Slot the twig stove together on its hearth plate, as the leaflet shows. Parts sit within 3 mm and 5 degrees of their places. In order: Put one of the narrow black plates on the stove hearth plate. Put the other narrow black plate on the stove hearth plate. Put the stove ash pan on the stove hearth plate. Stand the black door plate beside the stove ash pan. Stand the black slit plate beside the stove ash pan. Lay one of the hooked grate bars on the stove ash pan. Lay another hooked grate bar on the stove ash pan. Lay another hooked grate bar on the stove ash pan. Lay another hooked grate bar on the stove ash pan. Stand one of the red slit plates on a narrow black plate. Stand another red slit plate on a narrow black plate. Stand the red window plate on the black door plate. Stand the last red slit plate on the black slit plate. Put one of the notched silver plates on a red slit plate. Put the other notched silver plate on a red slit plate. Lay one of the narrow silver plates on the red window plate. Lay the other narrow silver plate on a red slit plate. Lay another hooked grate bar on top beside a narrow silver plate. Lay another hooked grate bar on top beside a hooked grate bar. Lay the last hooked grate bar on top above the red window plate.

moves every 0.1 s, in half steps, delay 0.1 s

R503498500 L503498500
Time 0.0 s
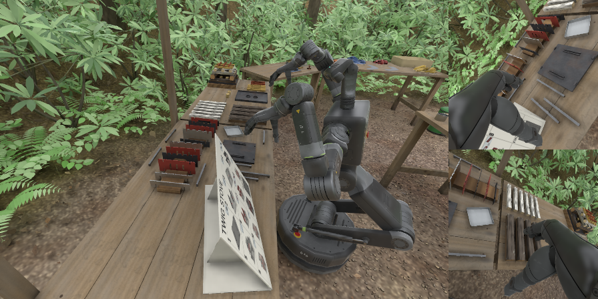C535 R580587537500600500418500557096t515488623i521606624m504606625r487607622l472604602e650559582 L540603428500600500582500443096t515512623i521394624m504394625r487393622l472396602e581616371

R504490499 L504490499
R509474498501500501500e492492500 L506476497501500501500e494488503
R510454496e490480498 L509456498e496470501
R509440498e490468495 L507438499e497452500
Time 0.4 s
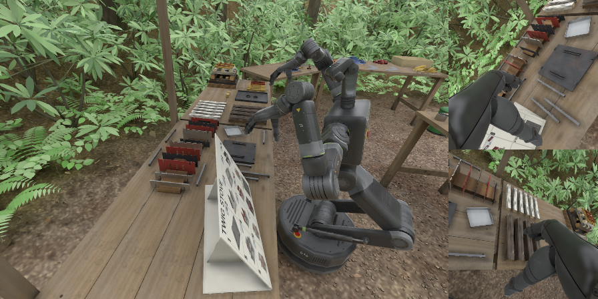C535 R580583537499600501418499557096t515488623i521606624m504606625r487607622l472604602e649558582 L540599427499600501582501443096t515512623i521394624m504394625r487393622l472396602e580613372

R507436499e495464491 L506436500e497442500
R501444501e498464491 L503442500e501444499
R500454503e500464492 L500454503e506450495
R500462503e502466493 L500458503e509454495
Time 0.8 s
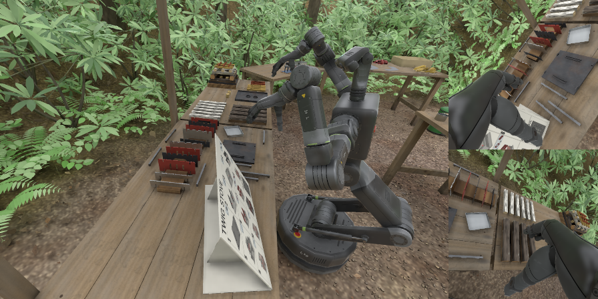C535 R581573536500600501418499557096t515488623i521606624m504606625r487607622l472604602e649552581 L541589427499600501582501443096t515512623i521394624m504394625r487393622l472396602e580604372

R500460503e500468494 L500460503e509456495
R498466504e499470496 L500464503e509458495
R497478506e497474500 L498474504500500500500e509468495
R498492504499500499500e496490501 L498490504e503484497
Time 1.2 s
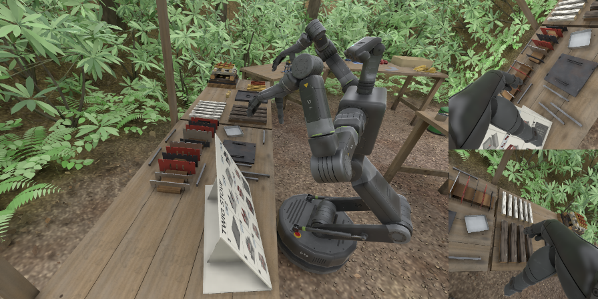C535 R580566537500600501418499557096t515488623i521606624m504606625r487607622l472604602e649546580 L540582427500600501582501443096t515512623i521394624m504394625r487393622l472396602e581596371

R500500503 Le499498501
L500504503499500499500
hold
hold
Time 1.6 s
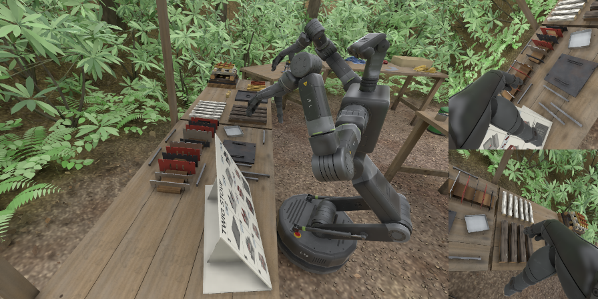C535 R580566537501600500418500557096t515488623i521606624m504606625r487607622l472604602e649545580 L539582428500600500582500443096t515512623i521394624m504394625r487393622l472396602e582594370

hold
B502503504
B505508514
B510516527
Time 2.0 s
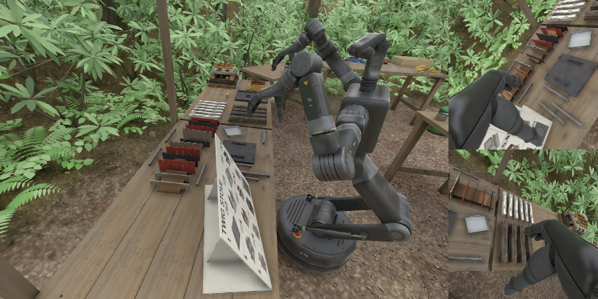C535 R579566536500600500417500556096t515488623i521606624m504606625r487607622l472604602e648545580 L540582427500600500583500444096t515512623i521394624m504394625r487393622l472396602e581593370

R494500497500500500500 B515524539
B520531549
B523537559
B525542568
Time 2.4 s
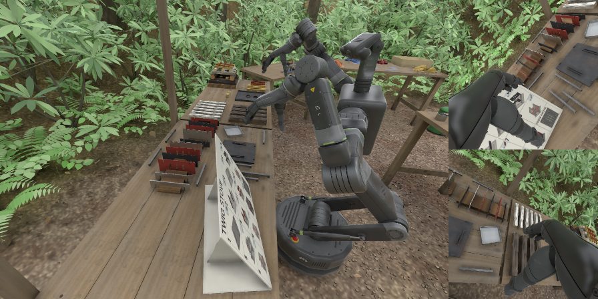C535 R562566520500600500411500546096t515488623i521606624m504606625r487607622l472604602e629545573 L535582407500600500589500454096t515512623i521394624m504394625r487393622l472396602e583594358

R501498501 B527546574
B529550579
B530552582
B530553584
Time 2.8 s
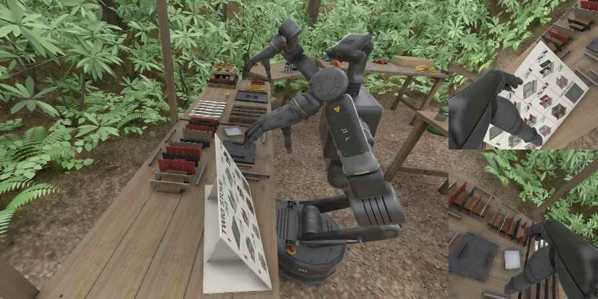C535 R535566486500600500404500526096t515488623i521606624m504606625r487607622l472604602e591545553 L533582370500600500596500474096t515512623i521394624m504394625r487393622l472396602e590594333

B529551582
B528549578
B527547576
B525542568
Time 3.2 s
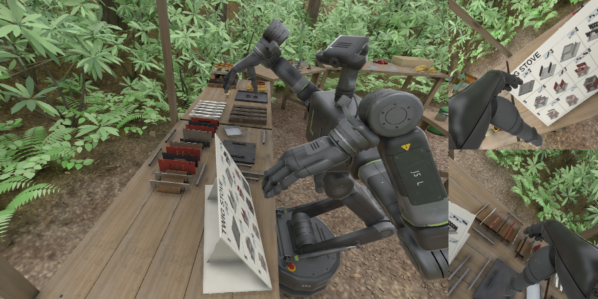C535 R515566443500600500400500503096t515488623i521606624m504606625r487607622l472604602e554545521 L540582329500600500600500497096t515512623i521394624m504394625r487393622l472396602e604594306

B523538561
B519531551
B515524540
B511517529
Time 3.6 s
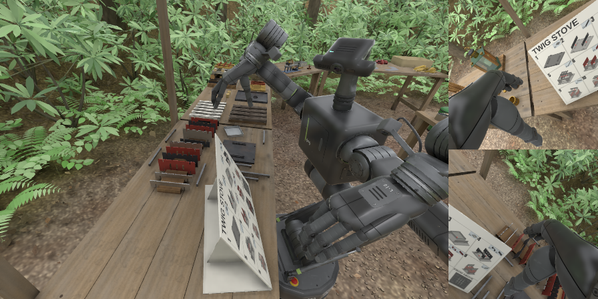C535 R507566410500600501401500487096t515488623i521606624m504606625r487607622l472604602e532545492 L550582302500600501599500513096t515512623i521394624m504394625r487393622l472396602e619593289

B507510516
hold
hold
hold
